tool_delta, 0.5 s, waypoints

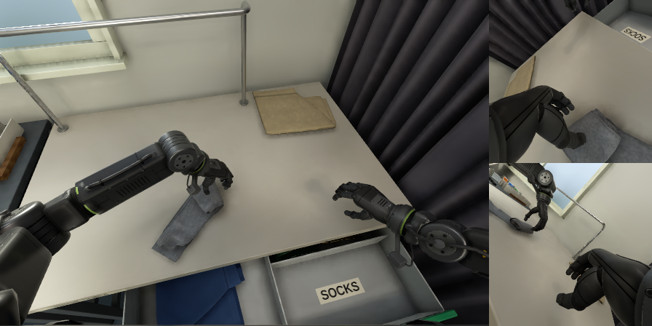R 250 517 258, -30 88 37, -55 -47 69, 34, tips 13 16 104, 17 63 106, 3 63 105, -10 63 102, -23 64 92. L -80 557 330, -15 99 -8, -87 -17 -46, 43, tips 13 -12 105, 18 -67 105, 3 -67 106, -11 -67 102, -23 -69 92. Base. Head 0 53. Camera 1392, 0 80 60, 100 0 0

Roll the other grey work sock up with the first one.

R500500500500500500499t500500501i500500500m500500501r500500500l500500500 L496496537496498509500t500500500i500500500m500500500l500500500 B500500500
